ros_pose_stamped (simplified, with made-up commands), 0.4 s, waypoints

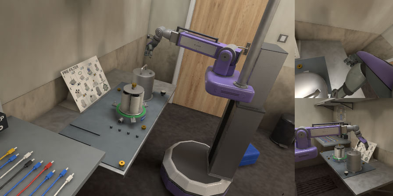R 617 -208 1017, 2 22 -98, 56 -81 -17, 88, tips 15 -3 122, 21 99 120, 4 99 123, -13 99 120, -28 98 101. Base. Camera 324 1434 1555, 13 -86 -49, -97 -22 14
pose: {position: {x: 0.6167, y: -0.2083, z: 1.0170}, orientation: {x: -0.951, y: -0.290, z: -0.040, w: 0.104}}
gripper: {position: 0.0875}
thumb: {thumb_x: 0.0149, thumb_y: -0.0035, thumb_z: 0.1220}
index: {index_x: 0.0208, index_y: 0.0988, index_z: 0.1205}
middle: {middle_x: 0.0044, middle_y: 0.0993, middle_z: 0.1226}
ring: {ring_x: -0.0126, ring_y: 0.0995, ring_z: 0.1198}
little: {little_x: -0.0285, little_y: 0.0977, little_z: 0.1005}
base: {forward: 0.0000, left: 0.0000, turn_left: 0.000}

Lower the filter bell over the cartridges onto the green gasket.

pose: {position: {x: 0.6194, y: -0.1536, z: 1.0158}, orientation: {x: -0.863, y: -0.478, z: 0.040, w: 0.159}}
gripper: {position: 0.0574}
thumb: {thumb_x: 0.0150, thumb_y: 0.0130, thumb_z: 0.1220}
index: {index_x: 0.0208, index_y: 0.0849, index_z: 0.1228}
middle: {middle_x: 0.0044, middle_y: 0.0817, middle_z: 0.1229}
ring: {ring_x: -0.0126, ring_y: 0.0821, ring_z: 0.1198}
little: {little_x: -0.0275, little_y: 0.0835, little_z: 0.1059}
base: {forward: 0.0000, left: -0.0001, turn_left: 0.000}
